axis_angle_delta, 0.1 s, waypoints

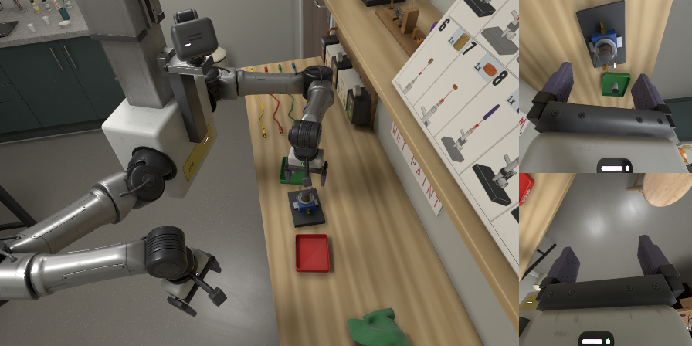R 288 -429 240, 13 9 -99, -19 -98 -11, 94. L 433 7 163, 0 0 -100, -100 -5 0, 94. Base. Camera 579 -699 978, -26 62 -74, 95 29 -9

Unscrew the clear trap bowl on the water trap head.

right position: 0.0 0.0 0.0
left position: 0.0 0.0 0.0; rotation: 0.00 0.00 -1.00 37.4
base: 0.0 0.0 0.0
